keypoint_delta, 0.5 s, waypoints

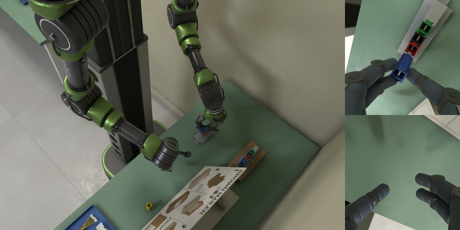R 13 1155 472, 0 100 0, -17 1 -99, 35, tips 0 -27 146, 12 26 147, -12 26 147. L 166 1139 619, -26 97 -1, 90 24 -36, 10, tips 0 13 146, 12 -15 150, -12 -13 147. Base. Camera 2019, 2 86 51, 100 -2 0

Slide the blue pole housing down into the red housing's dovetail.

R500500500501500504499500496t500500499i500500500m500500500 L501503502491497504509502496t500495499i500509497m500500500 B500500500
